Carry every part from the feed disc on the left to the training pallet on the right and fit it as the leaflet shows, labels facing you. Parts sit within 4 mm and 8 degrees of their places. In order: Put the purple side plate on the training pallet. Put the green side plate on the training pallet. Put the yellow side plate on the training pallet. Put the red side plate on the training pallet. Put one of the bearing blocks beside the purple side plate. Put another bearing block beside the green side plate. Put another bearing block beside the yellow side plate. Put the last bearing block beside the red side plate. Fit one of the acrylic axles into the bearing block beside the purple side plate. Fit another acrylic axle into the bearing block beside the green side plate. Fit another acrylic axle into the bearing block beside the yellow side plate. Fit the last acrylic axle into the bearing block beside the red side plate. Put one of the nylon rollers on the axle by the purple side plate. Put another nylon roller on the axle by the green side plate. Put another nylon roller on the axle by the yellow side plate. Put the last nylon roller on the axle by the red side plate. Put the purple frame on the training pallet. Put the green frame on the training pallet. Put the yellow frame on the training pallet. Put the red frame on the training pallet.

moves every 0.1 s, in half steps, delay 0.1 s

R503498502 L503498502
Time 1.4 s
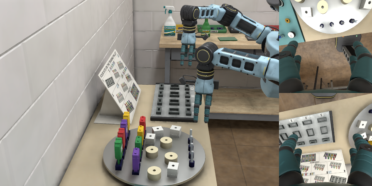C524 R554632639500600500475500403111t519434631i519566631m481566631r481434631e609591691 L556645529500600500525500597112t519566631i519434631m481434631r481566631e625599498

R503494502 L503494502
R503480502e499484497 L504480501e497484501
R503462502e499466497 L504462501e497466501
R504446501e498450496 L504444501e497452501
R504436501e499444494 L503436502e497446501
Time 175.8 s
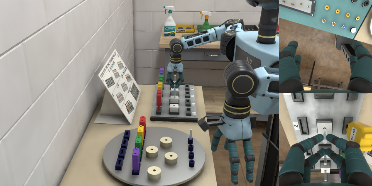C524 R543682676498600504400498510004t519489631i519509631m481506630r481494630e617605671 L556626426500600500482500598112t519566631i519434631m481434631r481566631e631582425

R501512498
R500514500
R500514500
R502514501
R503514499
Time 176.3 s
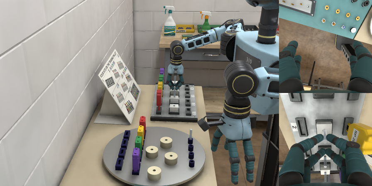C524 R543684676497600504401497510004t519489631i519509631m481506630r481494630e617605671 L556626426500600500482500598112t519566631i519434631m481434631r481566631e631582425

R503514499
R503514499
R502514501
R500514500
R500512500
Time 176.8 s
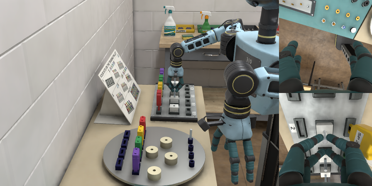C524 R543688676497600504401497510004t519489631i519509631m481506630r481494630e616605671 L556626426500600500482500598112t519566631i519434631m481434631r481566631e631582425

Re500506500
hold
Rt500505498r500506497
Rt500506498i500491496m500493497r500507497
Rt500507498i500489496m500491496r500509496
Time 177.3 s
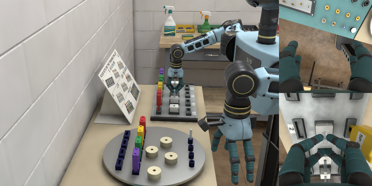C524 R543689676497600504401497510004t519489630i519509631m481506630r481494630e615606671 L556626426500600500482500598112t519566631i519434631m481434631r481566631e631582425

Rt500506498i500491497m500493497r500507497
R503500499t500502499i500497499m500498499r500502499
Rt500499500i500501500m500501500r500499500
R502498501t500496500i500503500m500504500r500497500
R502496501t500495500i500505500m500505500r500495500
R500478500t500488500i500513499m500514500r500486500
R501456498t500492501i500511500m500513501r500487501
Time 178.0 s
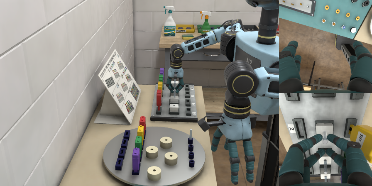C524 R543689676497600504401497510010t519485631i519512631m481509630r481491630e616606671 L556626426500600500482500598112t519566631i519434631m481434631r481566631e631582425

R499422497r500490501
R497400493t500499500e519496494
R487408474501502498500i500501500e503498499
R470432448504504498500e475502507
R452462411504506498500r500499500e443502516
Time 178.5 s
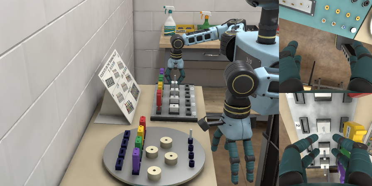C524 R542674674497600504401497510029t519477631i519522631m481522631r481478631e619605670 L556626426500600500482500598112t519566631i519434631m481434631r481566631e631582425

R437482379507508497500e416500523
R435494355507510497500e390500522
R442502341507510497500e372500516
R456508334507512497500
R472514330508512498500
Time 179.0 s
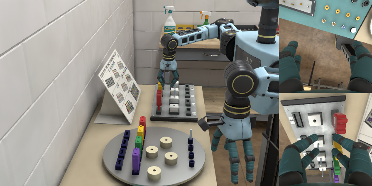C524 R531669650500600509401498516029t519477631i519523631m481522631r481478631e601605674 L555626426500600500482500598112t519566631i519434631m481434631r481566631e631582425

R490518328508512498500
R507520328507512497500
R525520330507512497500
R541520331507512497500e347510429
R559520337507512497500e353510411
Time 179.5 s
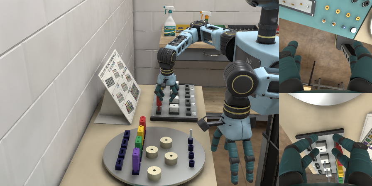C524 R529673614503599516403499525029t519477631i519523631m481522631r481478631e569606668 L555626426500600500482500598112t519566631i519434631m481434631r481566631e631582425

R572520343505512496500
R585520352505510496500
R591518364505510496500
R583514390503508495500
R568512418502506497500
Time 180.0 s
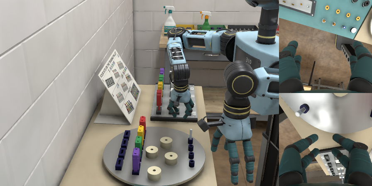C524 R544677582506597522405499532029t519477631i519523631m481522631r481478631e541610645 L555626425500600500482500598112t519566631i519434631m481434631r481566631e631582425

R545508453499504497500
hold
hold
R504500501
hold
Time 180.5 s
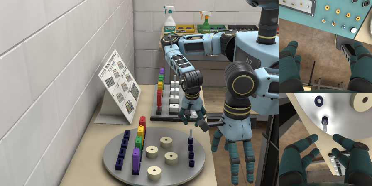C524 R553679571508597523406500535029t519477631i519523631m481522631r481478631e534614633 L556626425500600500482500598112t519566631i519434631m481434631r481566631e631582425

hold
R502516501500498500500t500505500i500495500m500495500r500505500
R502532501
R501542503t500505500i500495500m500495500r500505500e499510494
R501540503t500505500i500495500m500495500r500505500e501512496
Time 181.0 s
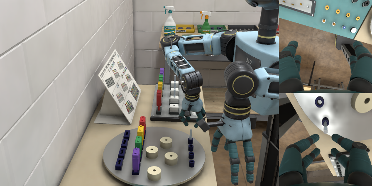C524 R553681571508597523406500534022t519481631i519520631m481519631r481481631e534615632 L556626425500600501482500598112t519566631i519434631m481434631r481566631e631582425

R501532503t500505500i500495500m500495500r500505500e501510496
R502524501t500505500i500495500m500495500r500505500
Rt500505500i500495500m500495500r500505500
Rt500505500i500495500m500495500r500505500
Rt500503500i500498500m500495500r500505500
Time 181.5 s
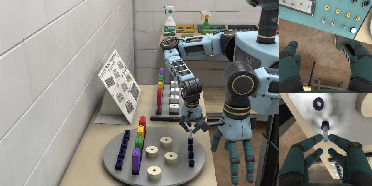C524 R553688571508597523406500534008t519488631i519513631m481512631r481487631e534618631 L555626425500600501482500598112t519566631i519434631m481434631r481566631e631582425

Rt500499500i500500499m500495500r500505500
Rm500495500r500505500
Rt500505498i500493497m500495497r500505497
Rt500510496i500486495m500490494r500510494
Rt500513495i500482493m500486492r500515492
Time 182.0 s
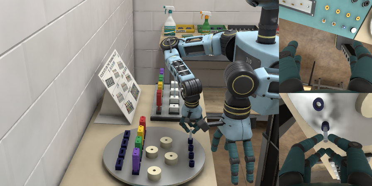C524 R553688571508597523406500534007t519489631i519512631m481507631r481493631e535618631 L555626425500600500482500598112t519566631i519434631m481434631r481566631e631582425

R502500504r500514493
Rt500511495
Ri500483492
R502500504
hold
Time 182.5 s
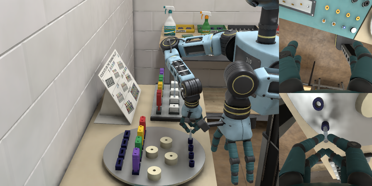C524 R553688571508597523406500534004t519491631i519511631m481505630r481494630e535618632 L555626425500600501482500598112t519566631i519434631m481434631r481566631e631582425

hold
R502474504
R501448503
R499418504
R497404508
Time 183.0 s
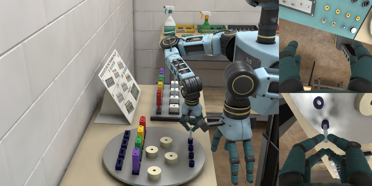C524 R553684571508597523406500534004t519491631i519511631m481505630r481494630e535616632 L555626425500600501482500598112t519566631i519434631m481434631r481566631e631582425

R484418523
R466442542
R443472572
R428492601
R425502623
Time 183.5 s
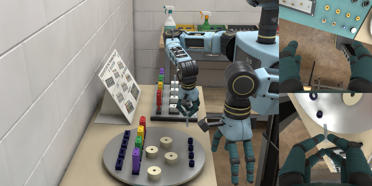C524 R548670577508597522406500534004t519491631i519511631m481505630r481494630e538609641 L556626425500600501482499598112t519566631i519434631m481434631r481566631e631582425

R432506638
R445506647
R460508653
R480508656502500501500t500510496
R499508660
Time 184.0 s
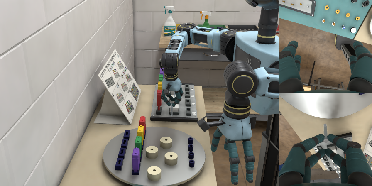C524 R533671604509597522406501534004t519491631i519511631m481505630r481494630e558607662 L555626426500600501482499598112t519566631i519434631m481434631r481566631e631582425

R519508659
R535508653
R546516641e641494522 Le500500500
R551526623
R546536592
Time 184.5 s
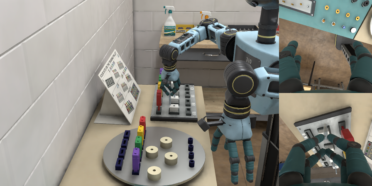C524 R536673637508597522406500534004t519491631i519511631m481505630r481494630e588604673 L556626426500600501482499598112t519566631i519434631m481434631r481566631e631582425

R535542563
R521532536
hold
hold
hold
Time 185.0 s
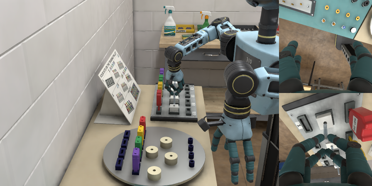C524 R542680650508597522406500534004t519491631i519511631m481505630r481494630e601604674 L556626426500600500482500598112t519566631i519434631m481434631r481566631e631582425

R503500499
R503500499500502500500
hold
hold
Rt500510496i500482491
hold
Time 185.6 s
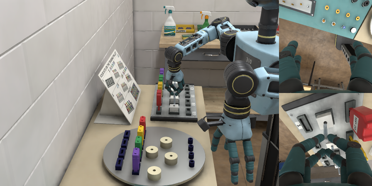C524 R542680650509597522406500535004t519491631i519511631m481505630r481494630e601604674 L555626426500600500482500598112t519566631i519434631m481434631r481566631e631582425

hold
R501498498
hold
hold
hold
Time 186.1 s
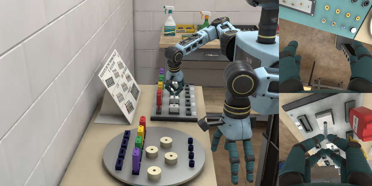C524 R542680650509597522406500535004t519490631i519511631m481505630r481494630e600604674 L555626426500600500482500598112t519566631i519434631m481434631r481566631e631582425

R503500499
R501502498
R501506496502500501500
R501508496
R502510497
R503512499
R502512501
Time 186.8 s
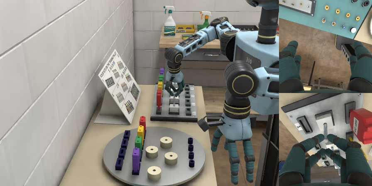C524 R542681649508597523406500535004t519490631i519511631m481505630r481494630e599604674 L555626426500600500482500598112t519566631i519434631m481434631r481566631e631582425

R502512501
R502512501
R503512499
R503512499
R503512499
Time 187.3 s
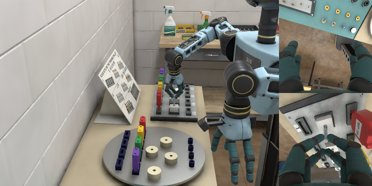C524 R542684649508597523406500535004t519490631i519511631m481505630r481494630e598604674 L555626426500600500482500598112t519566631i519434631m481434631r481566631e631582425

R502512501
R502512501
R502512501
R503512499
R503510499
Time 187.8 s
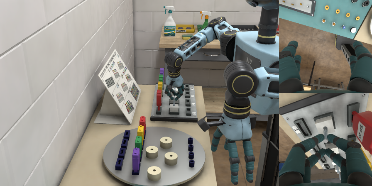C524 R542686649508597523406500535004t519490631i519511631m481505630r481494630e597604674 L555626426500600500482500598112t519566631i519434631m481434631r481566631e631582425

R502508501
R502504501
hold
R502500501
hold
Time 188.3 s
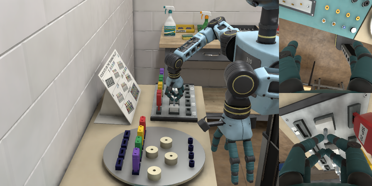C524 R542688649508597523406499535004t519490631i519510630m481505630r481494630e596604674 L556626425500600500482500598112t519566631i519434631m481434631r481566631e631582425

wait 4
R502498501t500507497i500489495m500491496r500509496
Rt500502499i500497499m500498499r500502499
Rt500498500i500502500m500502500r500498500
R502496501t500496500i500503500m500504500r500496500
R502480501t500494500i500506500m500508500r500492500
R503458499t500482500i500519500m500520501r500480501
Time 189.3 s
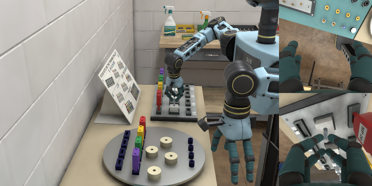C524 R542687649508597523406500535009t519488631i519513631m481508630r481492630e596604674 L555626426500600500482500598112t519566631i519434631m481434631r481566631e631582425

R501426498t500476500i500525500m500528501r500473501
R496402495i500519500r500477500
R480404479498504499500
R461422458497508501500
R439458426494512501500
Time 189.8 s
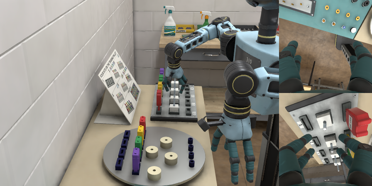C524 R540673648508597523407499536057t519463631i519536631m481535631r481465631e600603674 L556626426500600500482500598112t519566631i519434631m481434631r481566631e631582425

R427490398491516503500r500499500
R431518375489520505500m500501500
R443536361489522505500
R462546350488522506500
R479548344487522508500e380514452
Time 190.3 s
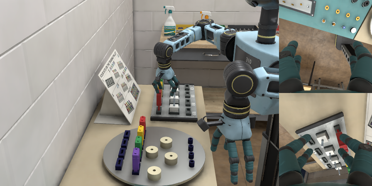C524 R527670627509598517412500547059t519462631i519537631m481538631r481462631e577605671 L555626426500600500482500598112t519566631i519434631m481434631r481566631e631582425

R492550342487522508500
R501548343487522508500
R506550344487522508500
R507550345489522509500
R505550345489522509500
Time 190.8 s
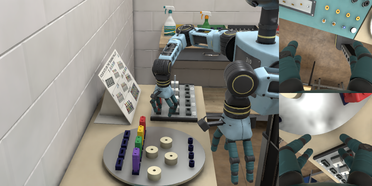C524 R525681594506599508420500560059t519462631i519537631m481538631r481462631e552610658 L555626425500600500482500598112t519566631i519434631m481434631r481566631e631582425

R502546353489520509500
R499538375489516509500e442532411
R497528406490514508500e460520431
R497518444e478512458
hold
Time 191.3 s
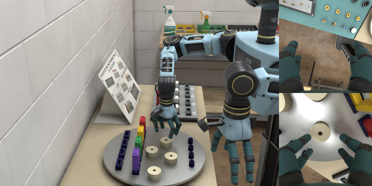C524 R525690565501600502429499571059t519462631i519537631m481538631r481462631e538617638 L555626425500600500482500598112t519566631i519434631m481434631r481566631e631582426

R500502493
hold
hold
R502500501
R502508501t500505500i500495500m500495500r500505500
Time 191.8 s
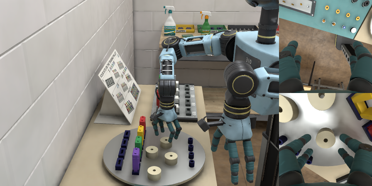C524 R525691562500600500430500572059t519462631i519537631m481538631r481462631e536618635 L555626425500600500482500598112t519566631i519434631m481434631r481566631e631582426

R501520503499502502500
R502532504t500505500i500495500m500495500r500505500
R502536504t500505500i500495500m500495500r500505500
R502532504t500505500i500495500m500495500r500505500
R502524501t500505500i500495500m500495500r500505500
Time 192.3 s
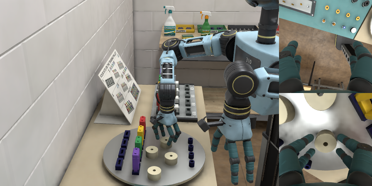C524 R525696562500600500431500572046t519469631i519531631m481532631r481468631e537620635 L555626425500600500482500598112t519566631i519434631m481434631r481566631e631582425

R502516501t500505500i500495500m500495500r500505500
R502508501t500505500i500495500m500495500r500505500
Rt500505500i500495500m500494500r500505500
Rt500501500i500499500m500498500r500501500
Rt500505498i500491498m500491498r500508498
Rt500510497i500484495m500483495r500516496
R501496503t500513496i500479493m500478493r500520494
R501474503
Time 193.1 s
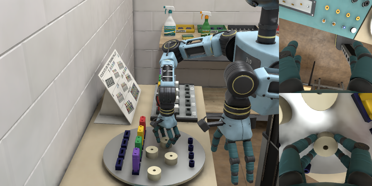C524 R525699562500600500431500572033t519476631i519525631m481526631r481474631e537622634 L555626425500600500482500598112t519566631i519434631m481434631r481566631e631582425

R501446506i500481494m500480494
R500426517500502500500r500519494
R497422537
R489430575500504500500e534456567
R486444612501506498500
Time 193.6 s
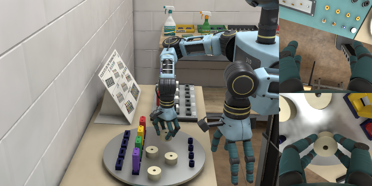C524 R524689564499600500432500573032t519476631i519524631m481525631r481475631e538617638 L555626425500600501482499598112t519566631i519434631m481434631r481566631e631582426

R485452638501508498500
R488456652501508498500
R490456659500508500500
R494456661501508498500
R498458661501510498500
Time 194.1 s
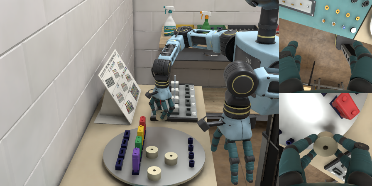C524 R520678591499600499435500576032t519476631i519524631m481525631r481475631e554610659 L555626426500600501482499598112t519566631i519434631m481434631r481566631e631582425

R501458661503510499500
R506458660503510499500
R511460660503508499500
R517468662501508498500
R520478665500510500500e601492516
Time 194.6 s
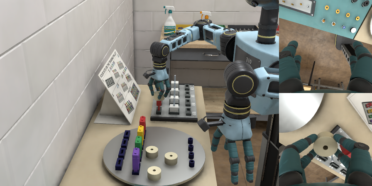C524 R520669624500600499440500580032t519476631i519524631m481525631r481475631e579605672 L555626426500600501482499598112t519566631i519434631m481434631r481566631e631582425

R527488665500510500500e591496509
R531494662502510501500e581500502
R536498663503510499500e569498499
R541500662503510499500e558498496
R547500661503510499500e549498495
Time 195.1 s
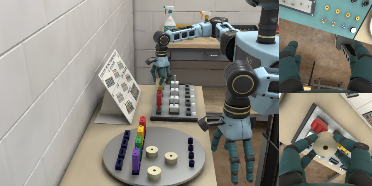C524 R524666658499600499446501584032t519476631i519524631m481525631r481475631e598603674 L556626426500600500482500598112t519566631i519434631m481434631r481566631e631582425

R552500660503510499500e542500495
R556500658503510499500
R560502656503510499500
R564514654503508499500
R568528649503508499500
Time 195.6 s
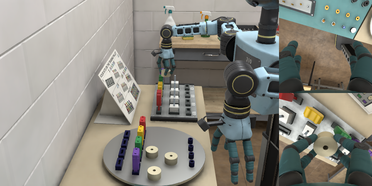C524 R533667691500600499452501588032t519476631i519524631m481525631r481475631e606603673 L555626426500600500482500598112t519566631i519434631m481434631r481566631e631582425

R568544641503508499500
R566552630503508499500
R557552605
R543546576504504501500
R525530544
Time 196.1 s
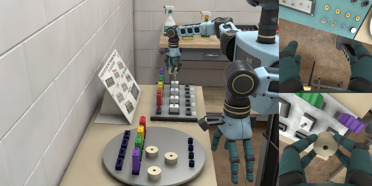C524 R545675720500600498457502590032t519476631i519524631m481525631r481475631e603604674 L556626426500600500482500598112t519566631i519434631m481434631r481566631e631582425

hold
hold
hold
hold
R503498499
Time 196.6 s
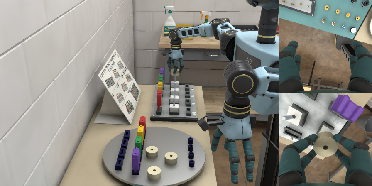C524 R548679725500600500458500591032t519476631i519524631m481525631r481475631e601605674 L556626426500600500482500598112t519566631i519434631m481434631r481566631e631582425

hold
hold
hold
R504498498
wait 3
R501498498
R499498497500502500500
R499500497
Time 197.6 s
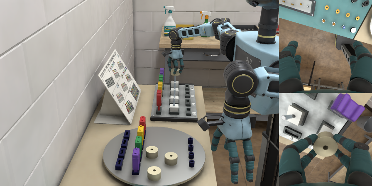C524 R548680725500600500458500591032t519476631i519524631m481525631r481475631e601605674 L556626426500600500482500598112t519566631i519434631m481434631r481566631e631582425

R501504496
R502508497
R501510498
R501510498
R501512498
